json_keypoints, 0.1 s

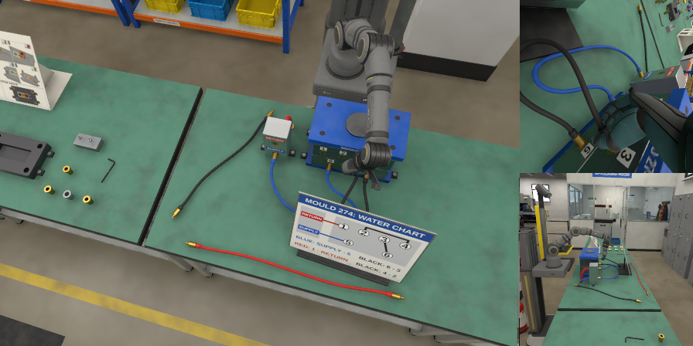R 520 120 128, -27 40 -87, -1 -91 -42, 24, tips 13 21 104, 18 58 105, 4 58 105. Base. Camera 1067 21 1268, -37 -17 -91, -27 96 -7
{"arm": {"points": [552.8, 71.7, 233.1, 520.4, 140.4, 137.6, 520.2, 100.2, 119.0], "thumb": [12.9, 21.0, 104.3], "index": [17.5, 58.1, 105.4], "middle": [3.9, 57.8, 105.3]}, "base": [0.0, 0.0, 0.000]}

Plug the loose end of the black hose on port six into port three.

{"arm": {"points": [553.3, 71.0, 233.2, 520.4, 138.7, 137.6, 520.5, 101.6, 120.1], "thumb": [12.9, 23.0, 104.3], "index": [17.5, 55.1, 105.4], "middle": [3.9, 54.8, 105.3]}}
